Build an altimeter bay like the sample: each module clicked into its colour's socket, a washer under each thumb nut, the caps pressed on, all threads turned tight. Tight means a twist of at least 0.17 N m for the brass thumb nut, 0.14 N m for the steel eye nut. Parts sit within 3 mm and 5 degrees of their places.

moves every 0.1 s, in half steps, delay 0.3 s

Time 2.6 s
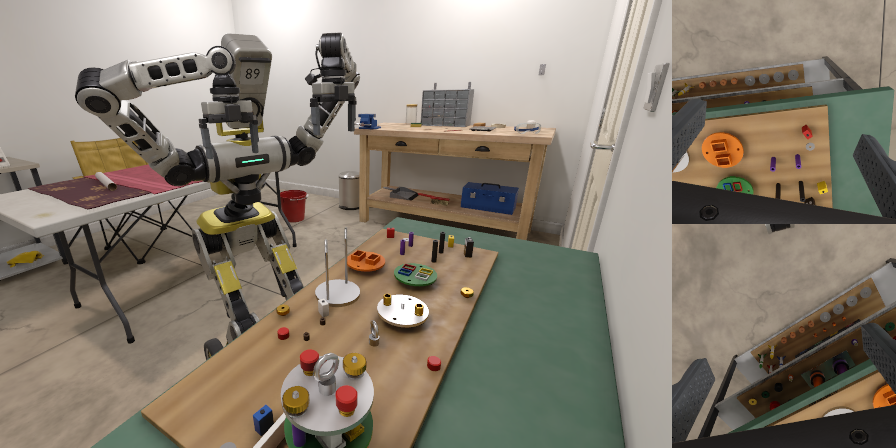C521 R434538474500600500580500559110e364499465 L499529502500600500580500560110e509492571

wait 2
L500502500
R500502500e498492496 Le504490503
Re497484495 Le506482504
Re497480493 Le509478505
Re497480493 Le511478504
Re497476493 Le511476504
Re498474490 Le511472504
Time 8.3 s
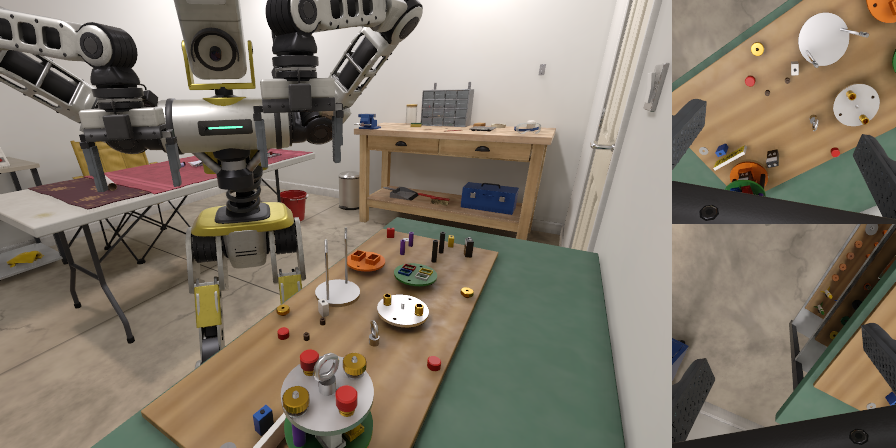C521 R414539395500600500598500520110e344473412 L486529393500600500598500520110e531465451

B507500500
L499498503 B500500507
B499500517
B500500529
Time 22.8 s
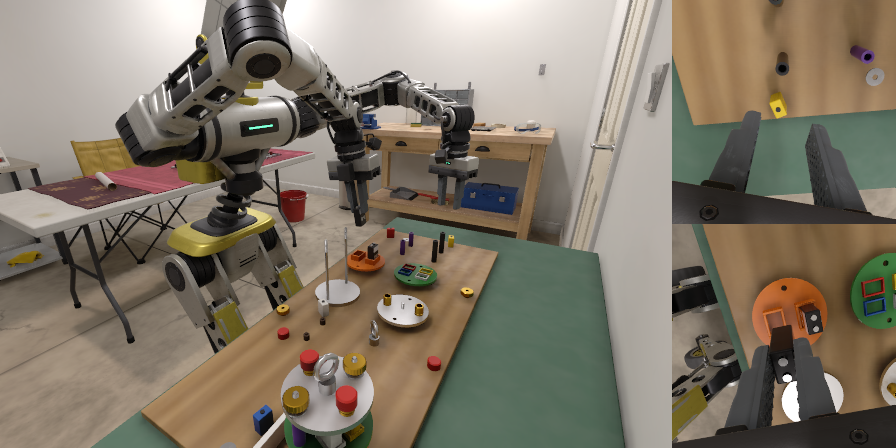C521 R513572445515599500583488446016e474485388 L572573464500600500437500578035e545501529

Re503506501
hold
hold
hold
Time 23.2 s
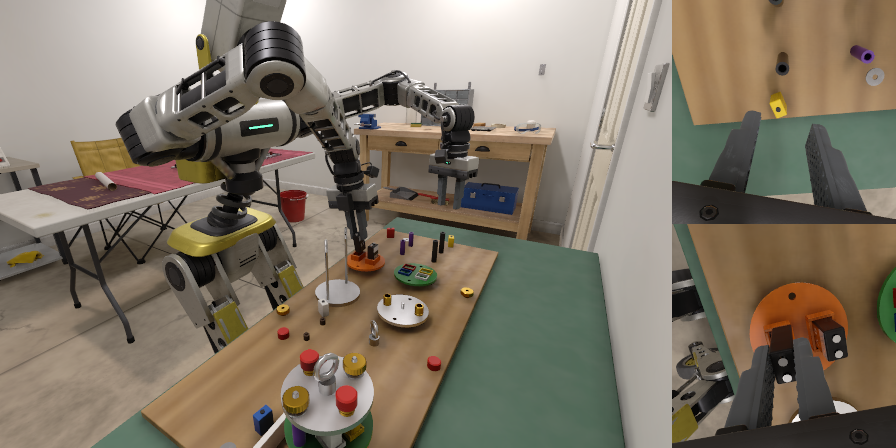C521 R513586445516599500583486447016e478491391 L572573464500600500437500578035e545501529

hold
R496500497
R492502497500502500500
R492504497
R492504497
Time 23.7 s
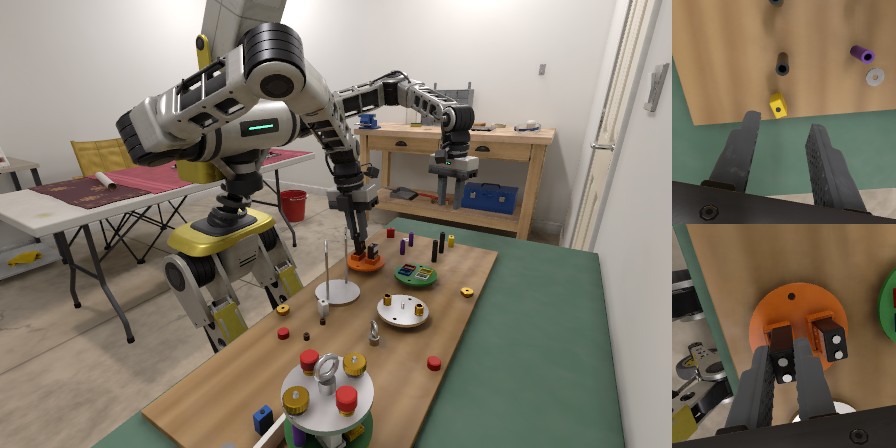C521 R513586445516599500583486446016e478491391 L572573464500600500437500578035e545501529

R495506498
R495506498501500502500
R500506500500500509500
R506506499500502518500
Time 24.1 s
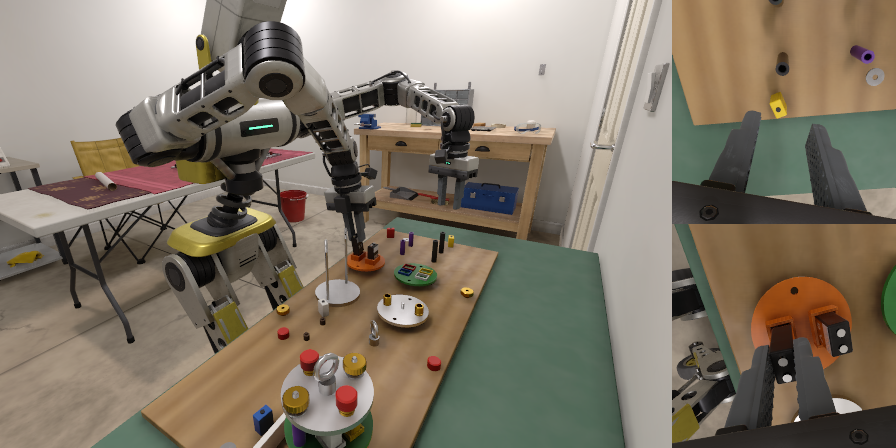C521 R511587444516599500583486446016e478490391 L572573464500600500437500578035e545501529

R509504500501502522500
R507504501501500522500
hold
R501500502
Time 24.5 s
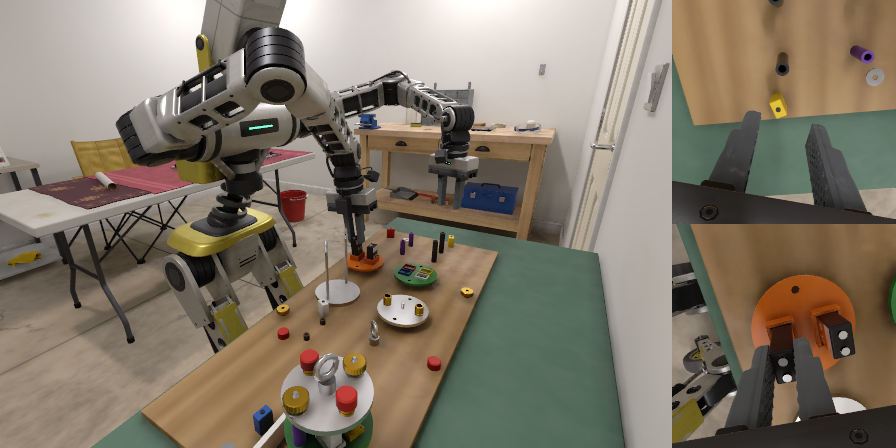C521 R511588444510600500583492445016e479493391 L572573464500600500437500578035e545501529

R500498500500500500500
hold
hold
R500506500
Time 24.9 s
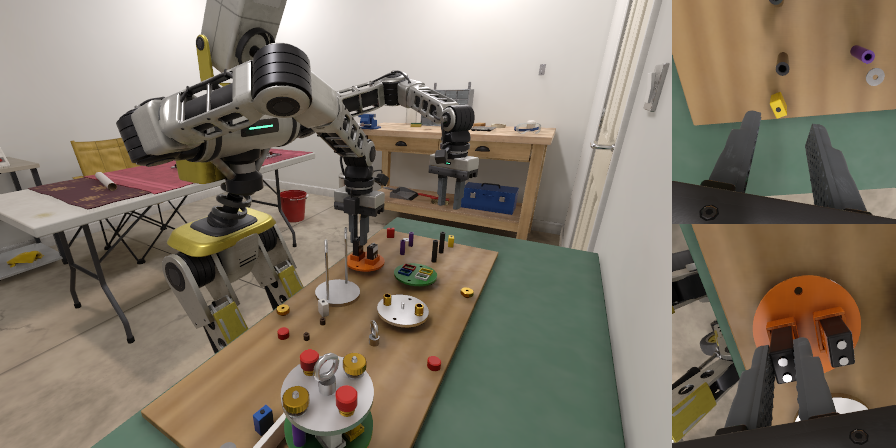C521 R512588444500600500584500445016e480497391 L572573464500600500437500578035e545501529

R500512500
R500512500
R500508500
hold
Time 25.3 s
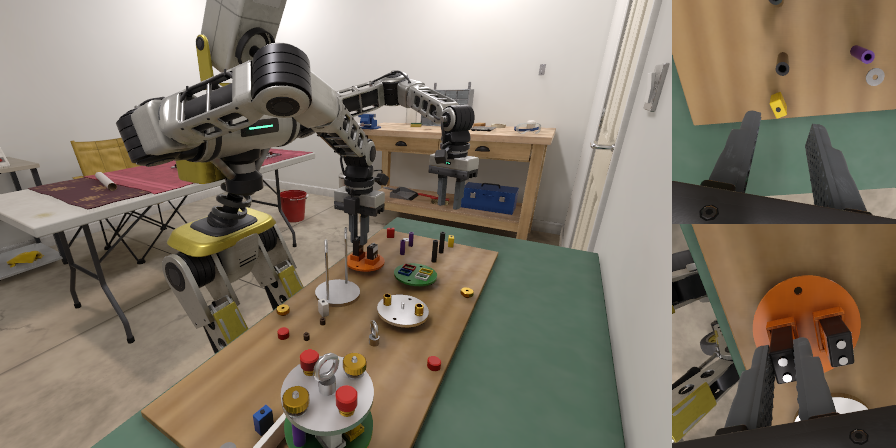C521 R512589444500600500584500445016e480497391 L572573464500600500437500578035e545501529

hold
hold
R500500500500500500510
hold
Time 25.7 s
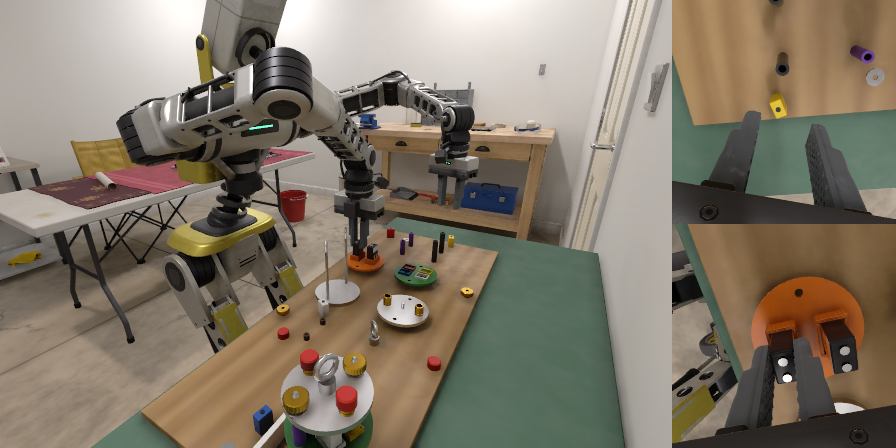C521 R512590444500600500584500445016e480498391 L572573464500600500437500578035e545501529

hold
hold
R502488499500498500500
R502464499500494500500
R505454496500478500500
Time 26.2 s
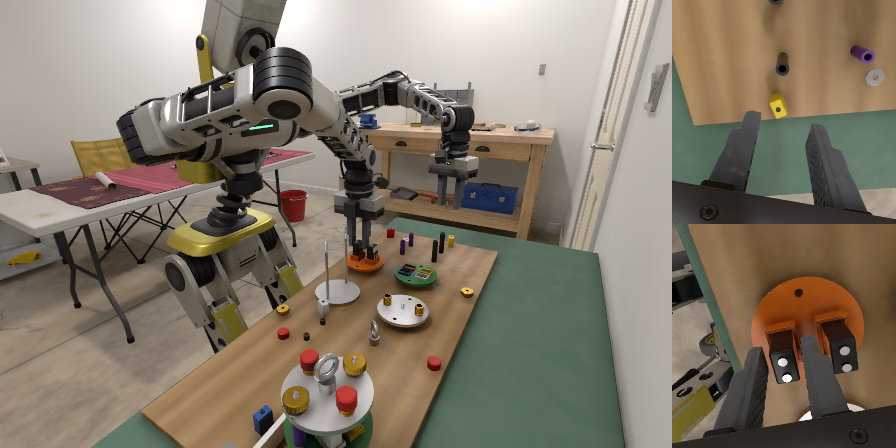C521 R512590444500600500584500445026e480498391 L572573464500600500437500578035e545501529

R509464491500456500500
R512478488500440500500
R514486487500436500500
R512494488500444500500
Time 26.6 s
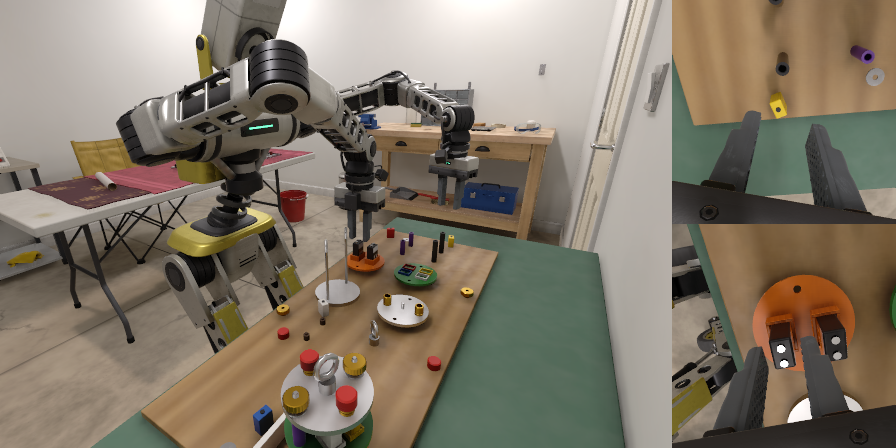C521 R513585444500600500587500451026e479496389 L572573464500600500437500578035e545501529

R509502491500458500500
R505506496500472500500
hold
hold
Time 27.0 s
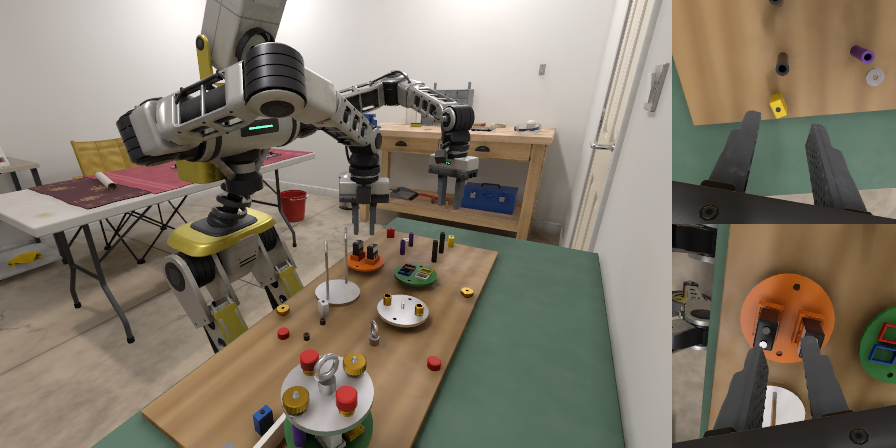C521 R515581441500600500600500492026e478498386 L572573464500600500437500578035e545501529

hold
R500500500498500501540
R500500500498500501540
R500500500500500500540
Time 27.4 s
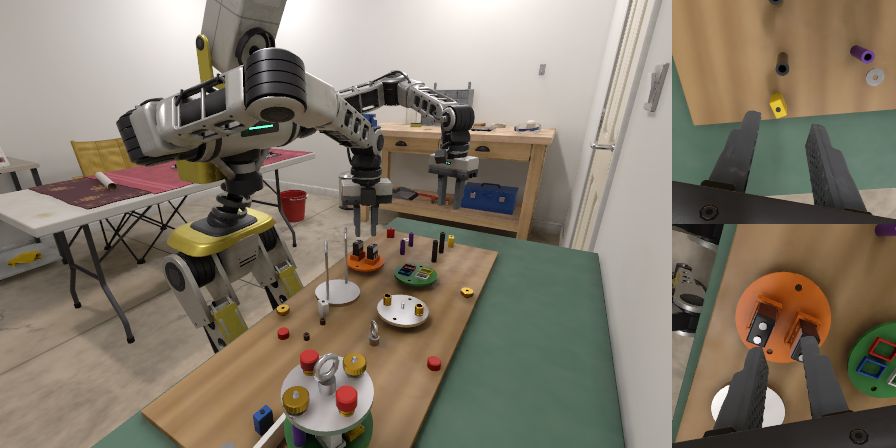C521 R516582441500600500600500505026e478499385 L572573464500600500437500578035e545501529

R500500500500500500540
R500500500500500500540
R500500500500500500513
hold
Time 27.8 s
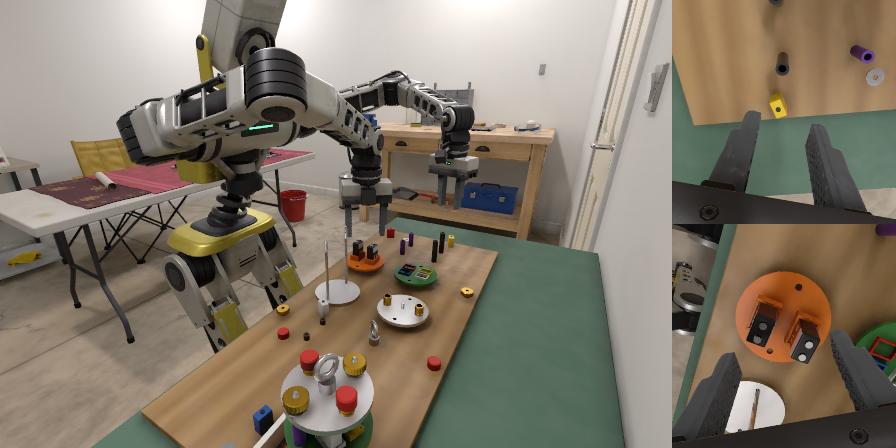C521 R516582441500600500600500505082e479499386 L572573464500600500437500578035e545501529

hold
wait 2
R500510500
R499530498500502500500
R497552499e511522508
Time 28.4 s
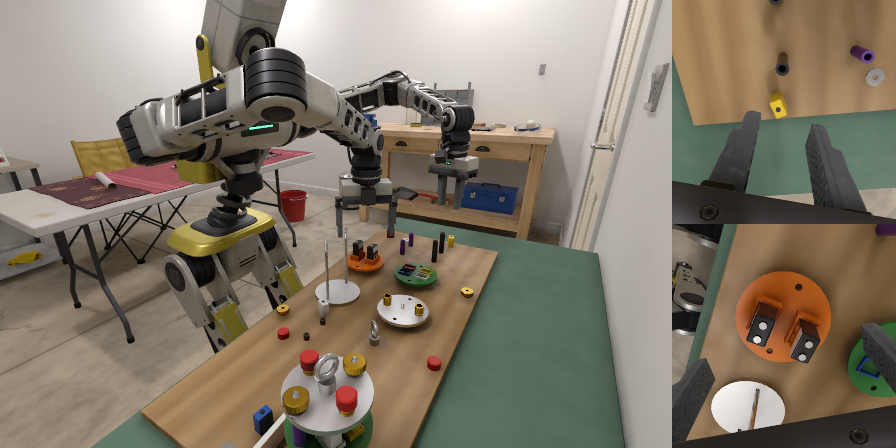C521 R516582441500600500600500505110e479499386 L572573464500600500437500578035e545501529

R498570501e512528512
R500568500e512532512
R500554500e510534507
R500532500
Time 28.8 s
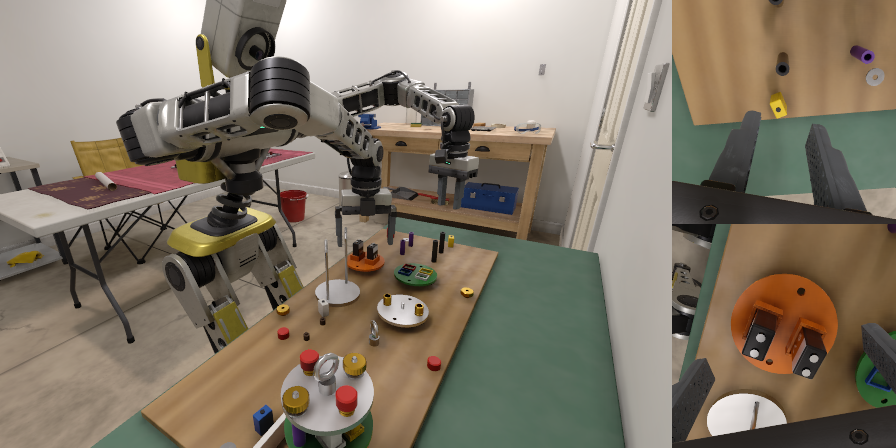C521 R516590440500600500600500504110e480502386 L572573464500600500437500578035e545501529

R500514500
hold
hold
R500500500500500500460
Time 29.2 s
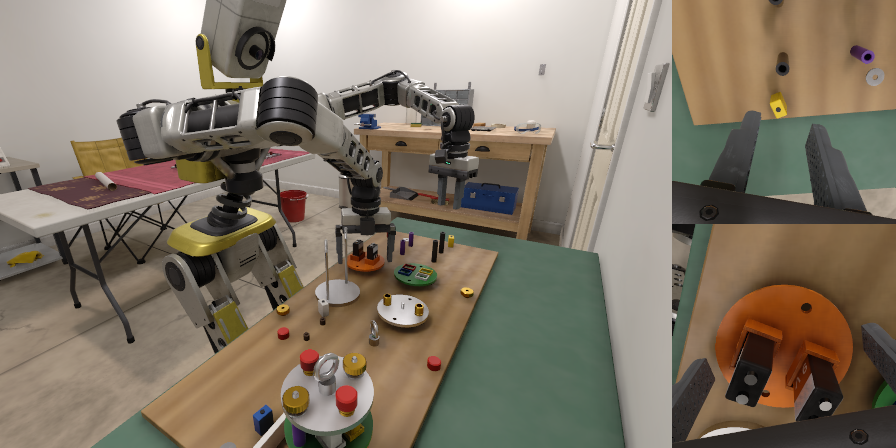C521 R516600440500600500600500504110e482508388 L572573464500600500437500578035e545501529

R500500500500500500460
R500500500500500500460
R500500500500500500490
R500500500500500500490
R500500500500500500490
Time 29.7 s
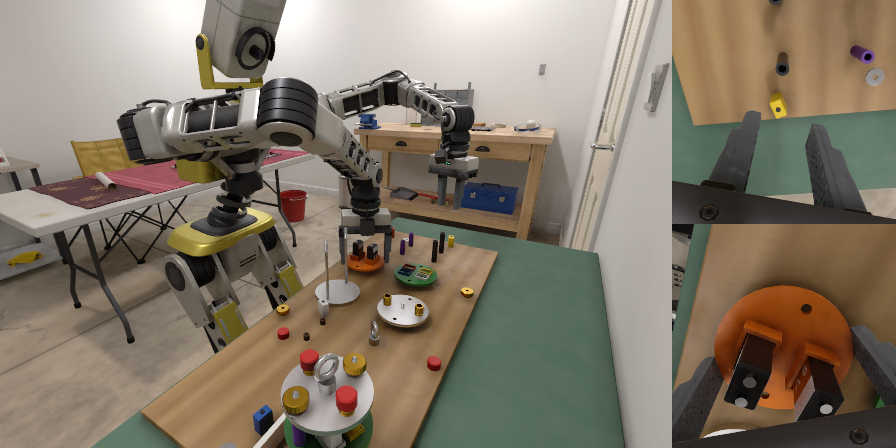C521 R516600440500600500600500504094e482508388 L572573464500600500437500578035e545501529

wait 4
R500476500 L491522485500498500492
R500448500 L482542471
R502422499 L479552470500498500500
R500406500 L484548476
R499398498 L491530486
R496398491
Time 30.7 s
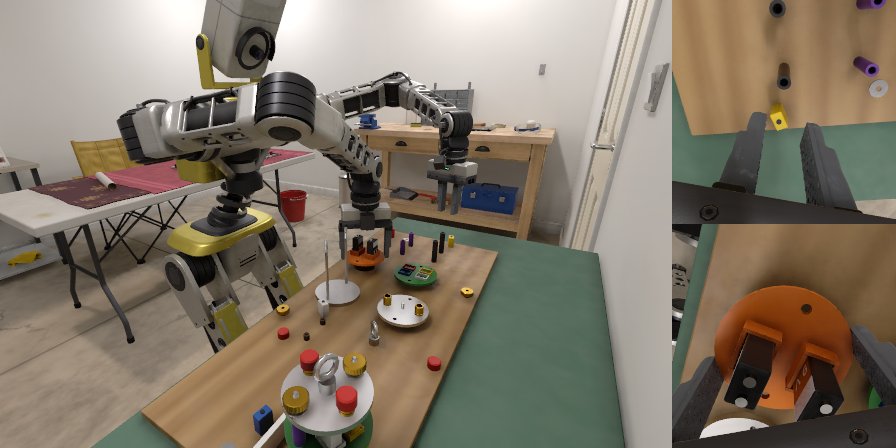C521 R516595440500600500600500504094e481505387 L571578461500600500437500577027e546502526

R485406474
R472420454e453452456
R460452428e441464439
R450482413500498500500
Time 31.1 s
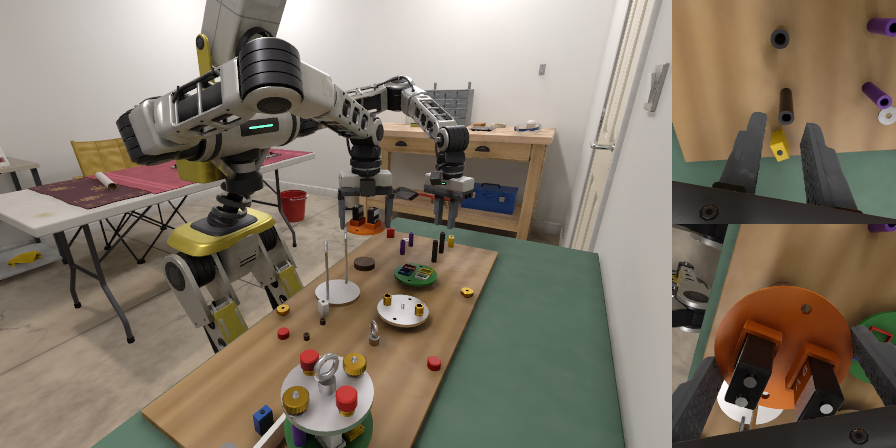C521 R516574440500600500600500504094e476494384 L569584458500600500436500577027e547504522

R448504407
R450512413
R462518434
R476520458
